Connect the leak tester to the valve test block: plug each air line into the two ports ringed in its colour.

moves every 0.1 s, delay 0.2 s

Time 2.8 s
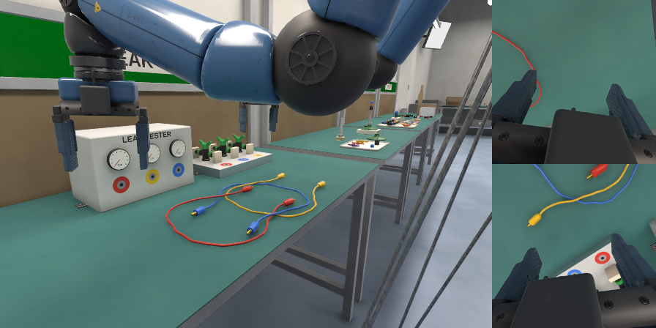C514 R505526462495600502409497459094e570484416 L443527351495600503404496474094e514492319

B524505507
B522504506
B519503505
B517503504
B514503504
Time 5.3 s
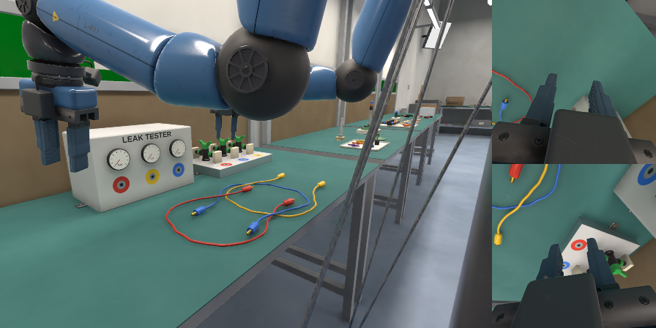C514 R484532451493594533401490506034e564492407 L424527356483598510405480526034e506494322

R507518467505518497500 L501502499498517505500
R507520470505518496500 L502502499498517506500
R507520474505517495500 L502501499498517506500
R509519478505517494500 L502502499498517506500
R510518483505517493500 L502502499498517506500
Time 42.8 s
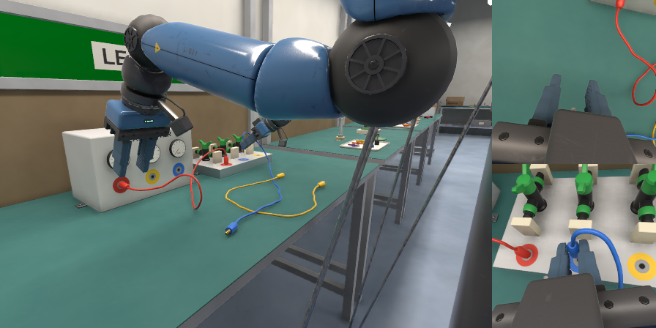C514 R497547506428562532540500592015e577492419 L445533369465590525562502579035e530494310

hold
R500500500
R500501500
R501505500
R501509500499500500500
R501510500
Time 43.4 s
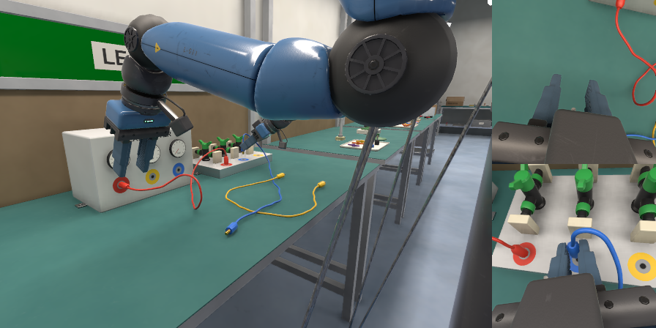C514 R496549506428562532540500592015e577492420 L445533369465590525562502579035e530494310

R500509500
R500508500
R500507499
R501509499499500499500
R501512498
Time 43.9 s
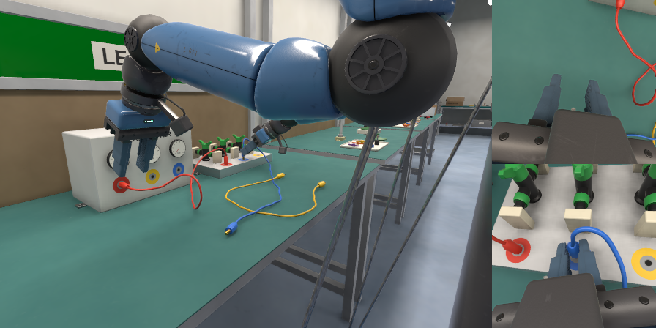C514 R497554506428562531540500592015e576492421 L445533369465590525562502579035e530494310

R501514497498499498500
R501517496497499497500
R502518495496500496500
R502523494496500495500
R502524494
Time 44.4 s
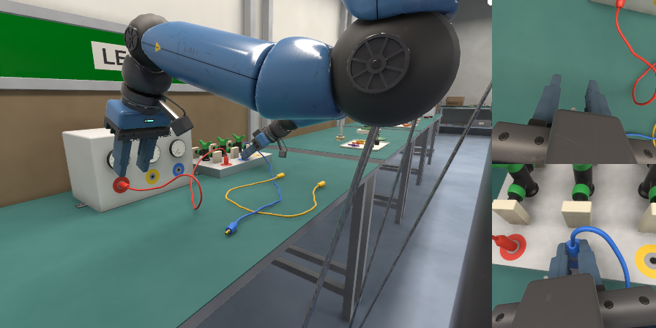C514 R497557506428563531540500592015e575491423 L446533369465590525562502579035e530494310

hold
hold
R501515496497499497500
R501507498498499499500
R500501499499499500500
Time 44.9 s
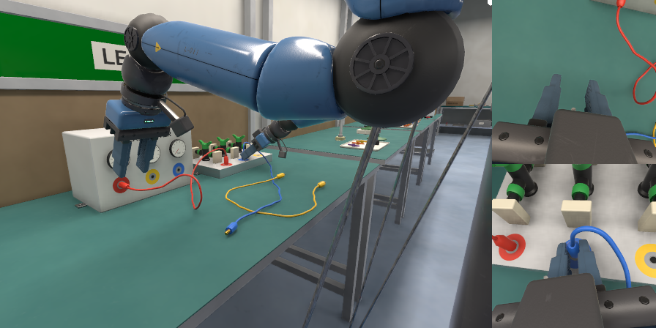C514 R497557506428562531540500592015e575491423 L446533369465590525562502579035e530494310

R499497500501500501500
R499496500
hold
hold
hold
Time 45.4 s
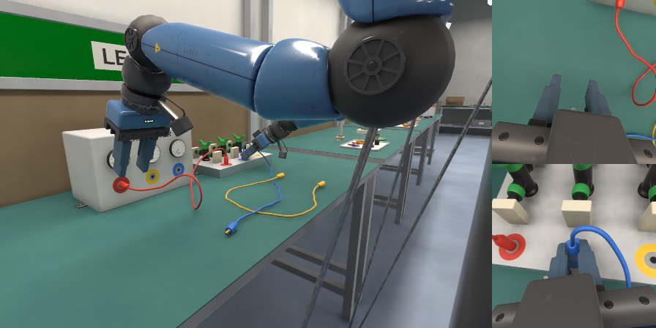C514 R497557506428562531540500592015e576492422 L445533370465590525562502579035e530494310

R500498500500500501500
R500500500500500501519
hold
R500500499500500500500
hold
hold
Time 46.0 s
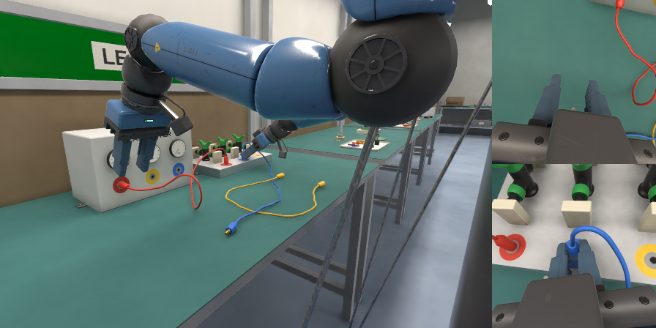C514 R496556506428562531540500592026e575492422 L445533369465590525562502579035e530494310

hold
hold
hold
hold
R505493498 L500500500500496499500
R510485496 L501500500500491497500
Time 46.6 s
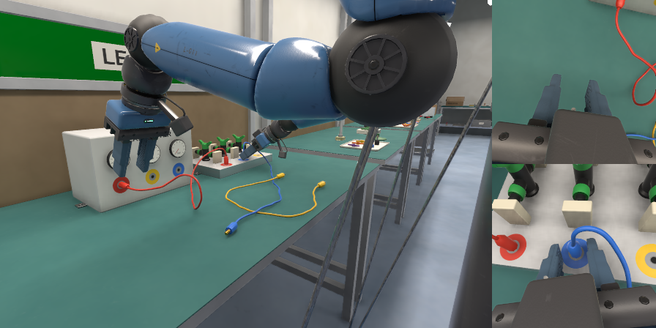C514 R497557506428562531540500592034e576492422 L445533369465590525562502579035e530494310

R513482494497503500500 L504499500500487496500
R514482493493507500500 L508499501499484495500
R514485493491510500500 L511500502499483495500
R512488494489512500500 L513501503499482496500
R512490493488513500500 L515502505499482496500
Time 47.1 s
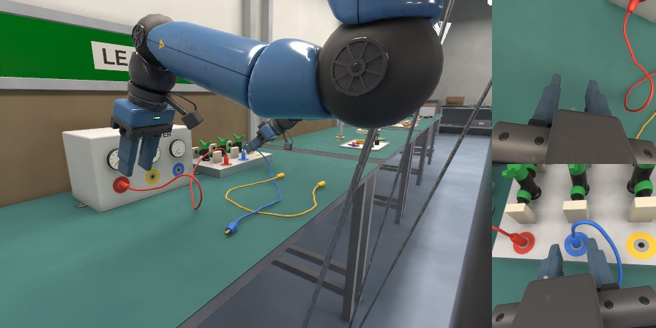C514 R503548503431565532548508587034e580494414 L448533370467593515540499592035e528494310

R514490491488513500500 L517502506499483496500
R515490490489513500500 L519502506499483497500
R516491489489514500500 L521503507499482497500
R517491488489514500500 L522504507499482498500
R517491487490514500500 L523505508499482498500
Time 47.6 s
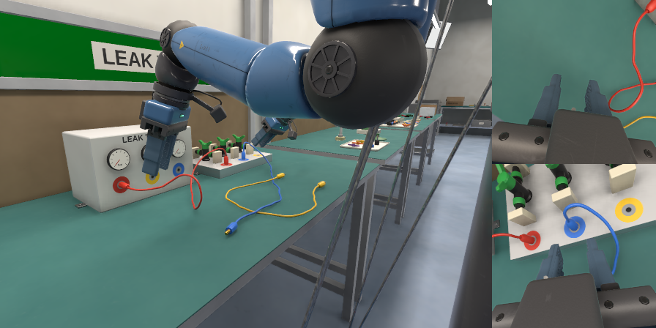C514 R511543498440573533569525568034e584495408 L458534373470595502507500600035e525495311

R517492487491514500500 L525506508499482498500
R517492487491515500500 L525506508498482499500
R517493487490515500500 L525507508498482500500
R517493488491515500500 L525508508499482500500
R516493488492516500500 L525509507499482500500
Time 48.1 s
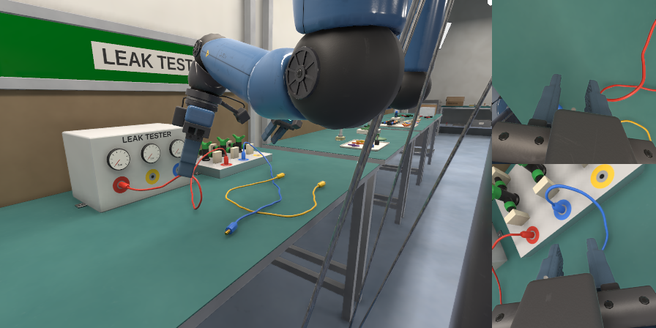C514 R521538491450580535584535541034e588495400 L471538378472595489472503596035e521495313

R515494488492516500500 L524509507498482500500
R515495489492516500500 L522510506498482501500
R514496489493516500500 L521511506498482502500
R512496491494516500500 L520511505498483502500
R511497492494516500500 L519511504498483502500
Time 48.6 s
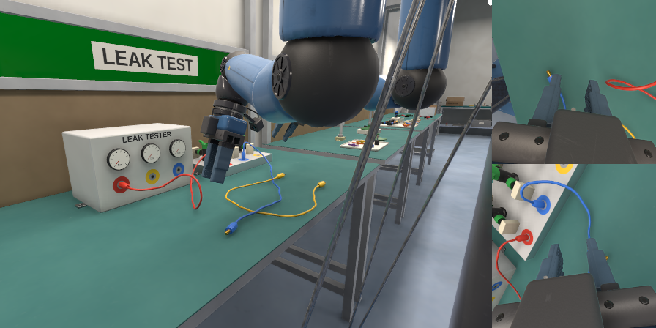C514 R530535485461585536592539508034e591495394 L484543382476594477441505581035e519495319

R510497493494516501500 L517512502498482503500
R508498494494516501500 L515512501497482504500
R506498496495515500500 L512512500497483504500
R504499498496512500500 L509513499498483504500
R502500499498509500500 L505512498498485504500
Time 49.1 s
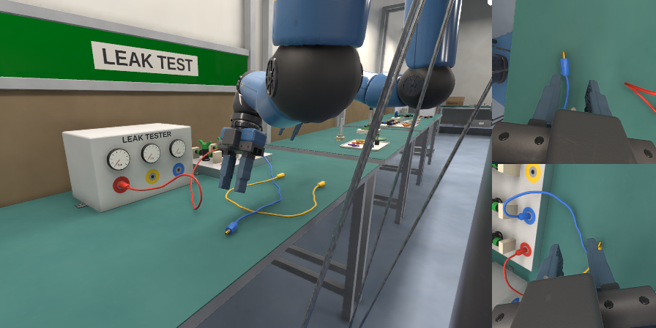C514 R535533481472589537589538476034e593494392 L493550384479591464418504557035e518495326

R501500499499507500500 L503509497498488504500
L501506497498491503500
L500505498499494502500
L500503498500497501500
L500500499500499500500
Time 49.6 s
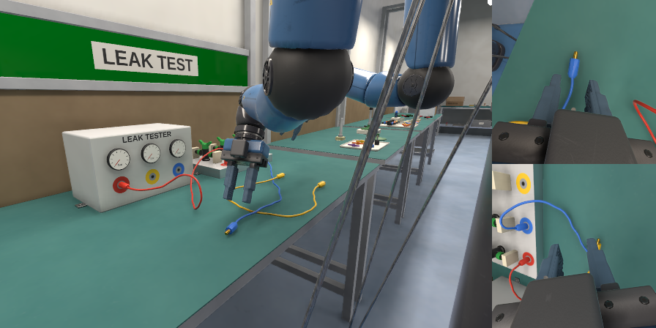C514 R536533481476590537586538466034e593494393 L494555382482588456408500538035e518494330

hold
hold
L498510496500501500500
L496520491500502500500
L495523489
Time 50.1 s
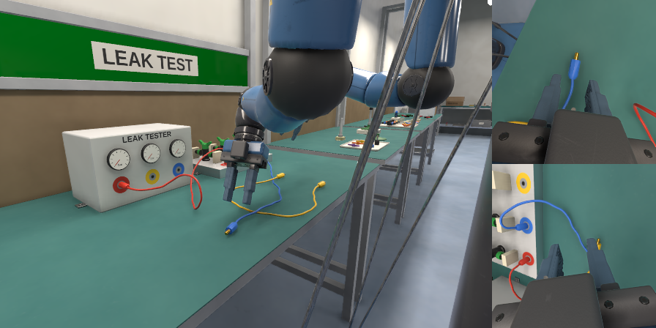C514 R536533481476590537586538466034e593494393 L494557382482588456407500538035e518494329

L495521490
L496516492500501500500
L498511494
hold
L500501499
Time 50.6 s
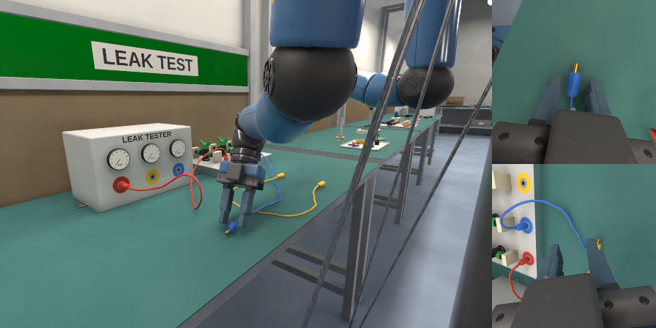C514 R536533481476590537586538466034e593494393 L492567377481588456408500540035e518494327

L500500500501500500466
hold
hold
hold
hold
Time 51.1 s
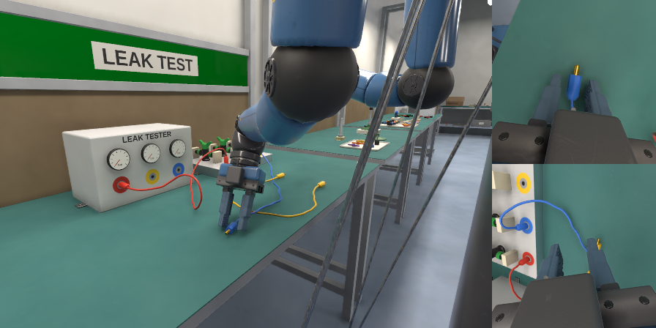C514 R536533481476590537586538466034e593494393 L492567376481588457408500540035e518495326

hold
hold
hold
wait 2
L500490500500501499500
L500480501500504498500
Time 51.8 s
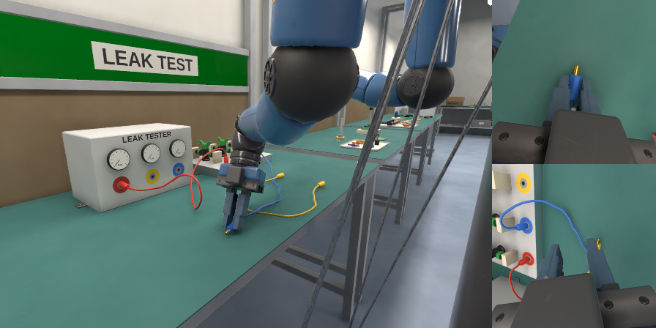C514 R536533481476590537586538466034e593494393 L492567376481588457408500540016e518495326

L499473503502509497500
L497469506503515496500
L496470508503518495500
L495474512503518495500
L494478515502518496500
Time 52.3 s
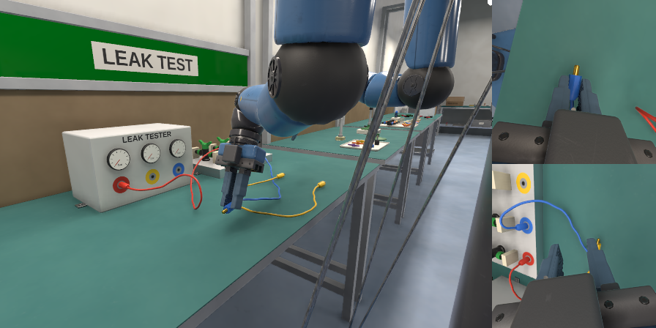C514 R536533481476590537586538466034e593494393 L491553379479591465419503558016e519495321

L493481517502518497500
L492484520503518497500
L490486522503518497500
L490489524503518498500
L489492525503518498500
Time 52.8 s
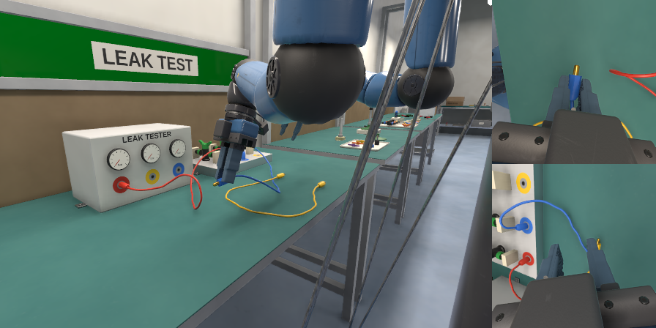C514 R536533481476590537586538466034e593494393 L486543389476594478444504582016e518495324

L488495526503519499500
L488497527502519500500
L488499528502519500500
L487502528502518500500
L486504528503518501500
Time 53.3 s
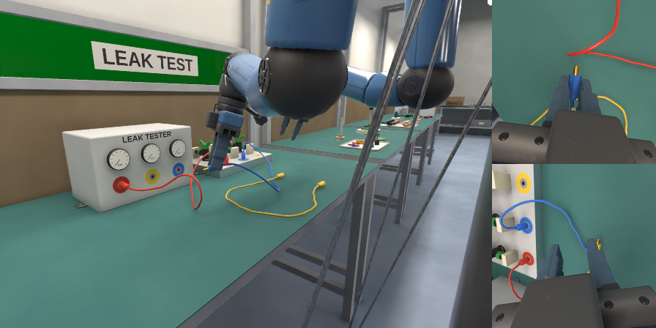C514 R536533481476590537586538466034e593494393 L479540404472596492476501597016e516494331

L486506528503519502500
L486508528502519502500
L486509527502518502500
L486510526502518503500
L487511526502519504500
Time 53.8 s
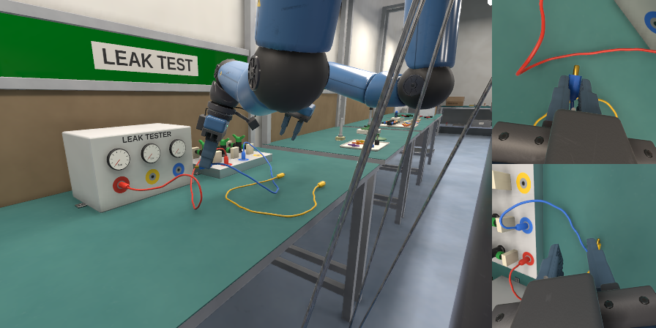C514 R536533481476590537586538466034e593494393 L471545419469595506512498599016e513492339

L487512524502518504500
L487512522502518505500
L487512520502518505500
L487511518501518505500
L489509514501515505500
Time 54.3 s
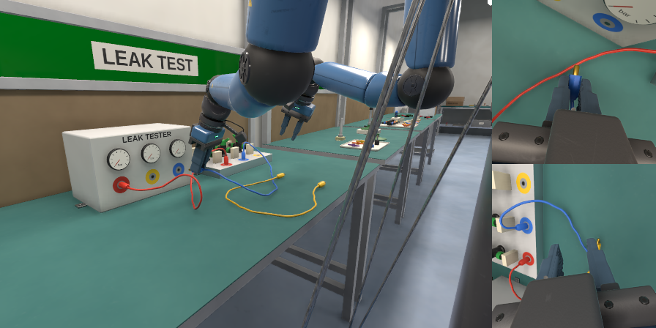C514 R536533481476590537586538466034e593494393 L463551432466592520545497589016e510490345

L491506510501512505500
L493503508501508503500
L493501506501504502500
L496500503
L499499501500500500500
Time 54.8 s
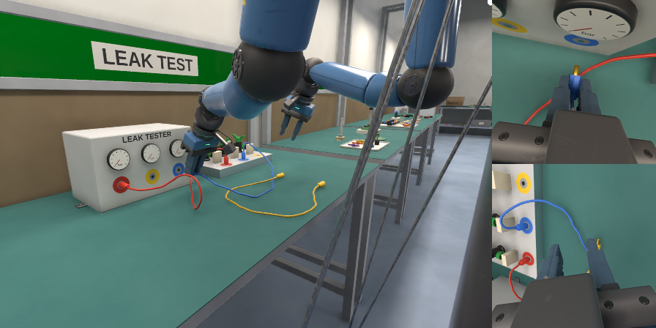C514 R536533481476590537586538466034e593494393 L458555437464589528562500578016e508489347

hold
hold
L495500503
L490500506500500499500
L490500507
